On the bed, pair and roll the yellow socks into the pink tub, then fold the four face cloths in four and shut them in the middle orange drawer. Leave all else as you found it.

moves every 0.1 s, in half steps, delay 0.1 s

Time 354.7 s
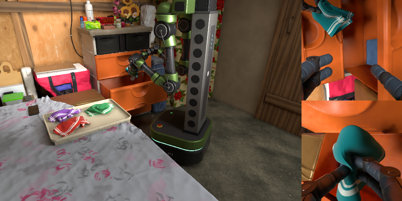C525 R459628745432573505555546570001t500491643i512508648m488510646e568629707 L454631675473546585514589456060t500539646i512462646m488462647e534628598

R435546485479504500500
R443556488479500500500
R453564489480498502500
R462568493483496502500
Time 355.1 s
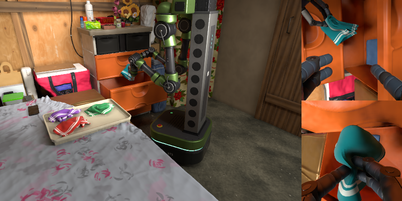C525 R448636742433574498556553564001t500491643i512508648m488510646e564629709 L454631675473546585514589456060t500539646i512462646m488462647e534628598

R468572495483496502500
R472576495485496501500
R478578496485498501500
R482580496485498501500
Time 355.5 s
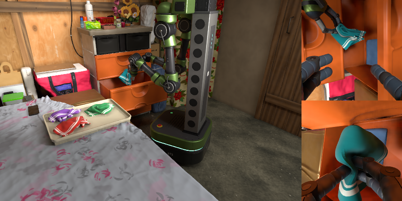C525 R443648741433573489554559560001t500490643i512508647m488510646e561628711 L454631675473546585514589456060t500539646i512462646m488462647e534628598

R487580498485498501500
R490580499485498501500
R496582500488498499500
R500582500490500499500
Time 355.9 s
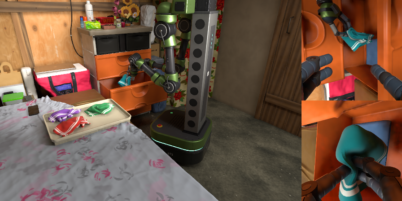C525 R440661741433572482553564556001t500490643i512507647m488510646e558628713 L454631675473546585514589456060t500539646i512462646m488462647e534628598

R500582500
R502580499494500497500
R502578499494500497500
R502572499494500497500
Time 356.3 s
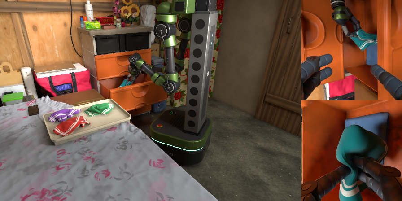C525 R440675741434572479554565553001t500490643i512507647m488510646e556627715 L454631675473546585514589456060t500539646i512462646m488462647e535628598

R500560500
R502546499496500497500
R503530501
hold
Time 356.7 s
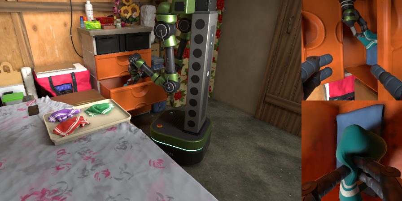C525 R440684741435572477555566552001t500490643i512507647m488510646e553626717 L454631675473546585514589456060t500539646i512462646m488462647e535628598

hold
hold
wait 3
R502502504501502497500
R507506508502502495500
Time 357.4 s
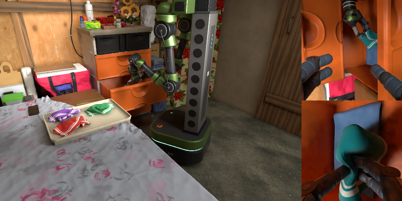C525 R440686741435573477555565552001t500490643i512507647m488510646e553626717 L454631675473546585514589456060t500539646i512462646m488462647e535628598

R511512517503502494500
R515518524504502491500
R521522530506504490500
R523522531507504487500
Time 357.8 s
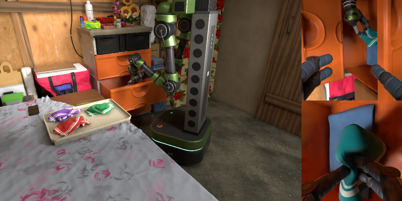C525 R442689744438576480559562553001t500490643i512507647m488510646e552626718 L454631675473546585514589456060t500539646i512462646m488462647e535628598

R527522533509504486500
R527522533509504484500
R528520535509504484500
R530516534509504484500
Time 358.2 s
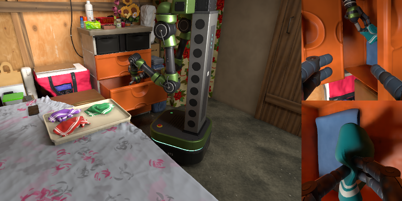C525 R446693750444582485564554554001t500491643i512507647m488511646e553626718 L454631675473546585514589456060t500539646i512462646m488462647e535628598

R531514536509506484500
R532512535511506483500
R532512535511506483500
R534512534511504483500
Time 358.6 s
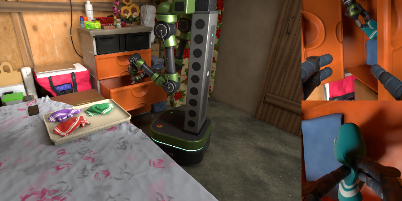C525 R452695756452587491570545555001t500491643i512508648m488511646e554626719 L454631675473546585514589456060t500539646i512462646m488462647e535628598

R534510534511504483500
R535510531510504481500
R538512527510504481500
R538512525512506480500
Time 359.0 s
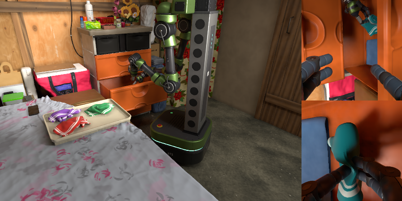C525 R457697761460592497575534556001t500491643i512508648m488511646e555626719 L454631675473546585514589456060t500539646i512462646m488462647e535628598

R538514525512506480500
R540514524512506480500
R540514524512506480500
R540514524512504480500
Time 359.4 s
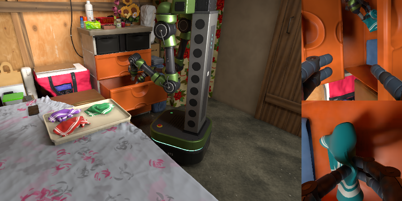C525 R464700765470595505580522556001t500491643i512508648m488511646e556627718 L454631675473546585514589456060t500539646i512462646m488462647e535628598

R540516524514506479500
R539516522514506479500
R539518522514506479500
R537518523512504480500
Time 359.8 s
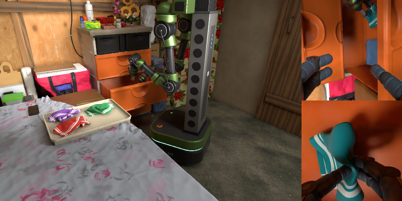C525 R470703769482598512583509554001t500492642i512508648m488511647e557627717 L454631675473546585514589456060t500539646i512462646m488462647e535628598

R537520523512504480500
R537520523512506480500
R534520520512506480500
R533520519513504482500i500475486
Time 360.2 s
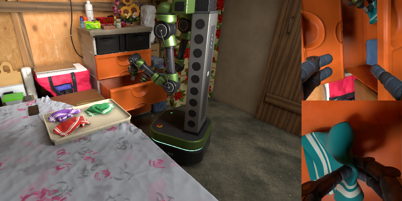C525 R477706773493598519585496552001t500492642i512509648m488511647e557627717 L454631675473546585514589456060t500539646i512462646m488462647e535628598

R526516515510504485500m500479489
R522514511509504488500
R513508507
hold
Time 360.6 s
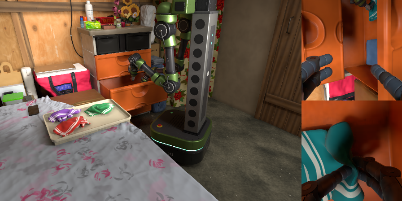C525 R480709776500597524586487550001t500492642i512509648m488511647e557627717 L454631675473546585514589456060t500539646i512462646m488462647e535628598

R503500501501500497500t500521489
hold
hold
hold
R503496501501500502500t500517491i500479488m500483491
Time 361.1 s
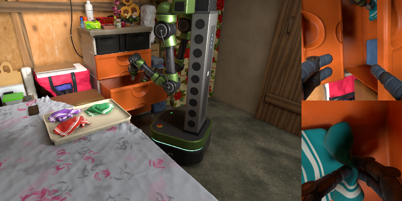C525 R481709776501597525585486550001t500492642i512509648m488511647e557627717 L454631675473546585514589456060t500539646i512462646m488462647e535628598

R504494503t500501499i500496495m500498497
R505492504501498502500t500481503i500517498m500515499
R504492503t500474504i500521499m500521500
R503490501t500472503i500524499m500522500
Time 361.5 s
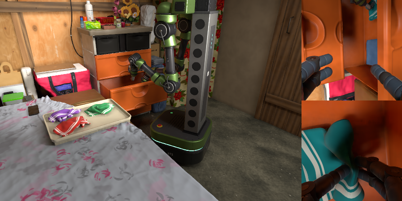C525 R481708777500597525585487551024t500479644i512520646m488521646e558627717 L454631675473546585514589456060t500539646i512462646m488462647e535628598

R503490501498500501500t500484501i500515500m500513501
R503488501499500503500t500495500i500506500m500505500
R503490501t500501500
R502490499499500503500i500499500m500499500
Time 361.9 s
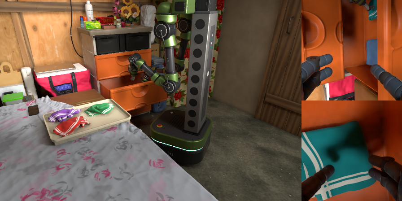C525 R481707777499597525585488551052t500464646i512534647m488534647e558627716 L454631675473546585514589456060t500539646i512462646m488462647e535628598

R501490497
R501490497
R501490497498500501500
R502490499
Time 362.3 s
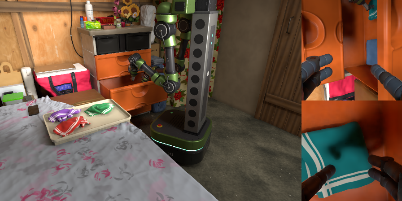C525 R481706776499597524585489551051t500465646i512533647m488533647e559627716 L454631675473546585514589456060t500539646i512462646m488462647e535628598

R501488497499498503500
R501484493497498504500
R500478487497498506500
R496470480495498507500
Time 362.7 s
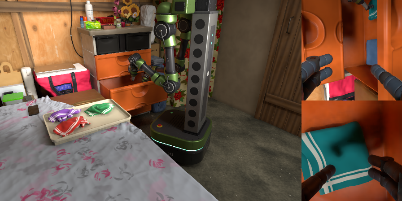C525 R481703776497597523585491552051t500465646i512533647m488533647e560628715 L454631675473546585514589456060t500539646i512462646m488462647e535628598

R495462473496498509500
R492452468494498510500
R493446465492498511500
R491442466493496513500
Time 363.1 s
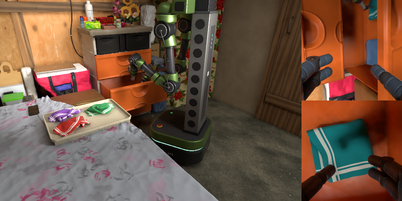C525 R480697771491598520585497553051t500465646i512533647m488533647e563628712 L454631675473546585514589456060t500539646i512462646m488462647e535628598

R492440468497496515500
R493440470498496517500
R493438470500496516500
R492438473500496516500
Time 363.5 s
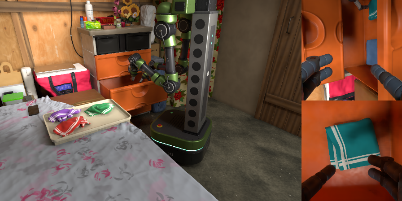C525 R479687766483597517583505555051t500465646i512533647m488533647e567629708 L454631675473546585514589456060t500539646i512462646m488462647e534628598

R492438473500496516500
R492440477500496516500
R493444479500496516500
R495452482500498513500
